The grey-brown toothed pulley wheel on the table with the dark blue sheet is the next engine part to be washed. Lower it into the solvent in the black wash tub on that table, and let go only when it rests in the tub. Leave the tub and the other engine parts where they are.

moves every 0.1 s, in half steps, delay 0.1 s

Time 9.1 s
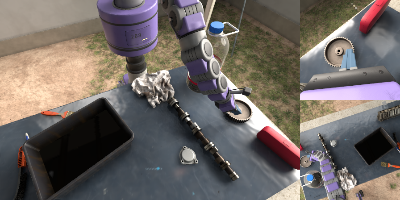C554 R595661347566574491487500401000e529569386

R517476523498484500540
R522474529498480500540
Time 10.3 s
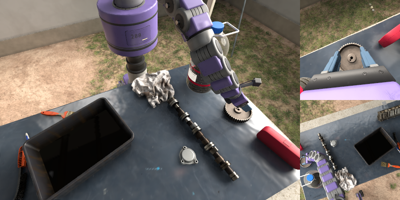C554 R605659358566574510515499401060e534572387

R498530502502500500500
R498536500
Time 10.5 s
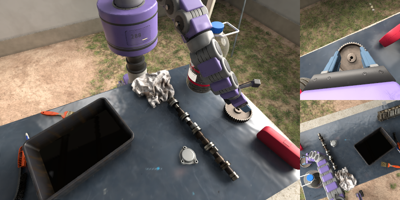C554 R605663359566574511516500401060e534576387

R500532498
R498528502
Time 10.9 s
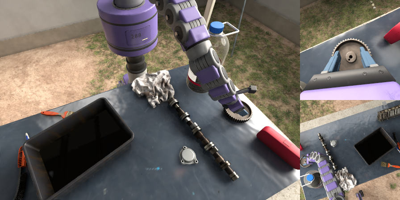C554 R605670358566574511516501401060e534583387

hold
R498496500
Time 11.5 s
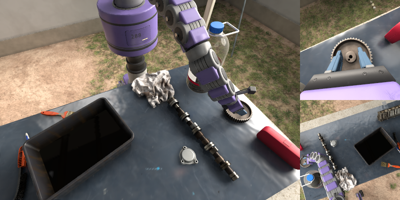C554 R605670358566574511515501401039e535583387

R496496500500500500461
hold
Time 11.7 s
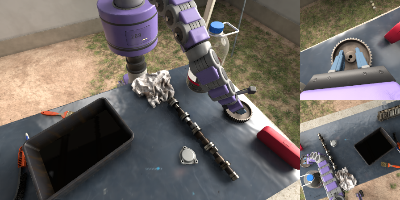C554 R605670358566574511515501401035e534583387

hold
R498486502
R498474502
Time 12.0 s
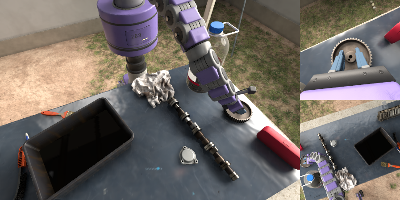C554 R605670358566575511515501401035e534583387

R498452502
R496442502
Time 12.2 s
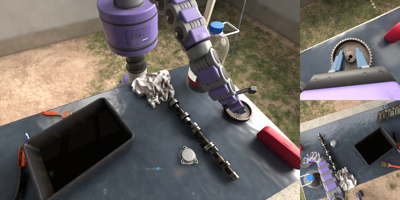C554 R605667358566575511515501401035e535578387

R496456502
R498476500
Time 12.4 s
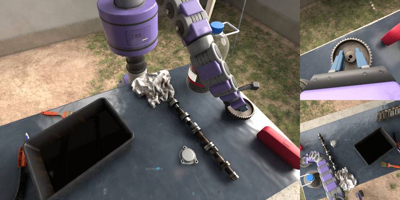C554 R605662359566575511515501401035e534574387

hold
hold
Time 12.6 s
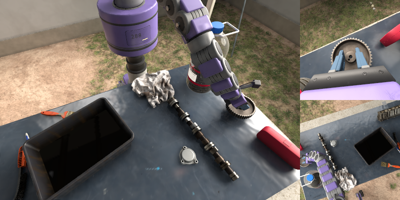C554 R605661358566575511515501401035e534574387

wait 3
R496490500
hold
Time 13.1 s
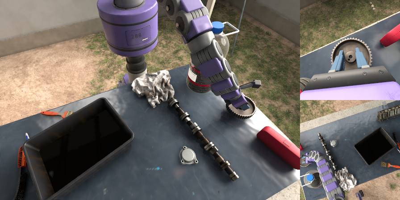C554 R605661358566575511515501401035e534574387

hold
hold
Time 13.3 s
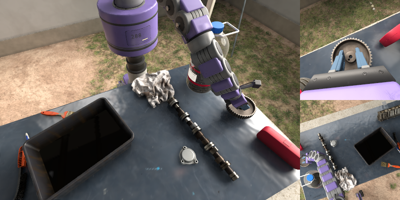C554 R605661358566575511515501401035e534573387

R492460502
R486428499
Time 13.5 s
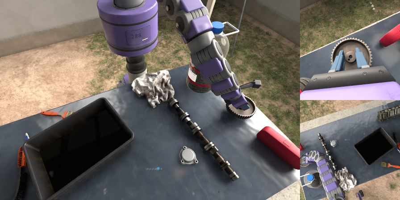C554 R605659358566575511515501401035e534571387

R468408494
R451410489500502498500
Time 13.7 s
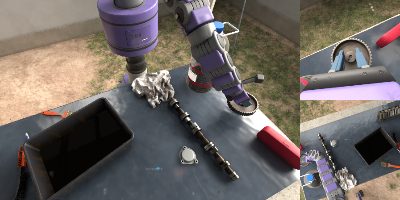C554 R602649358566575510515500401035e532562386

R429420478500508498500
R409440475500514500500
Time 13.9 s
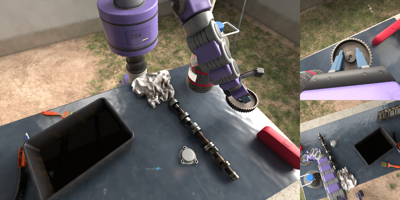C554 R598643356566574509513500401035e529557386

R396460468500520500500
R392474467502524498500
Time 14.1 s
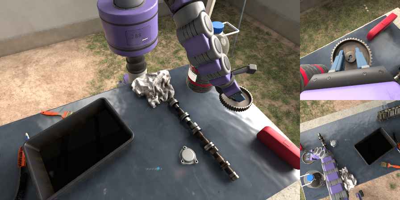C554 R587637353567574504507499400035e522549385

R390490469502530498500
R392492465500532500500
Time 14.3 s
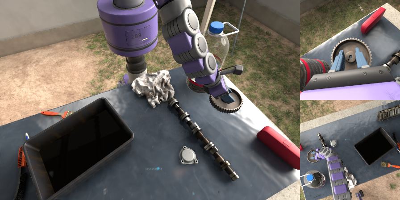C554 R573636348567574495493500400035e508543384

R394496472502532500500
R396496468502536500500
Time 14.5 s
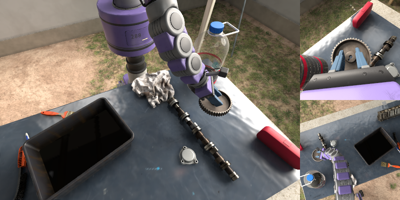C554 R561636344566574487480500402035e500541385

R397496472502536500500
R399496472500536500500
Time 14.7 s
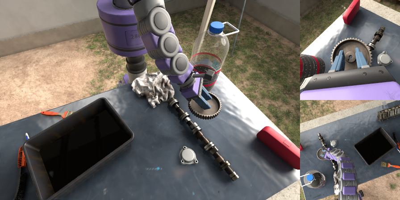C554 R551636341563574478467500406035e491540385

R401498474500536498500
R405494472500536498500
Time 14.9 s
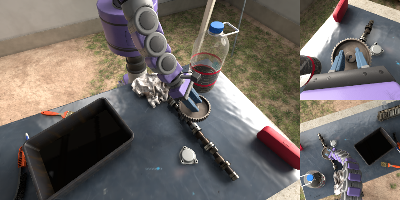C554 R540636338560574469454500411035e482540387

R404496470500536500500
R405498474502534500500
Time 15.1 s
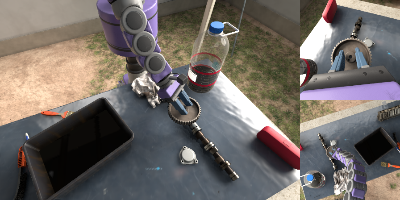C554 R530636334555574461442500418035e475540389

R403498476502536500500
R401494474500536498500
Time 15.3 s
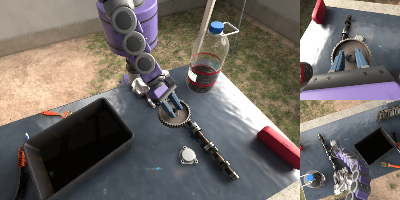C554 R519636331549574454432500427035e468541391

R397494474500536498500
R396496472500536498500
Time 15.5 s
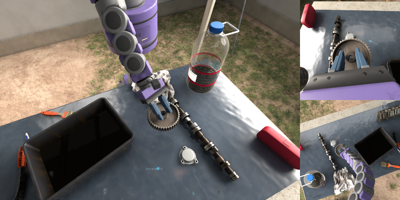C554 R508636327543574448422501437035e462542393

R394498472500536500500
R389498473500534500500
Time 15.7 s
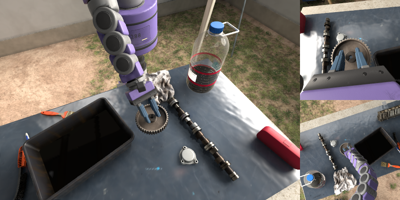C554 R496636324535574443414501448035e456543395

R391496473500530500500
R388496471500528500500
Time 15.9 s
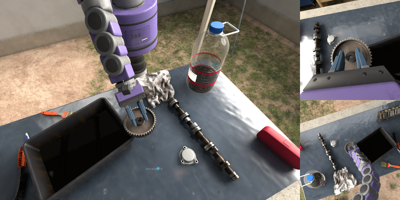C554 R485636320529574439409501458035e452544396

R390494469500522500500
R392494471498516500500
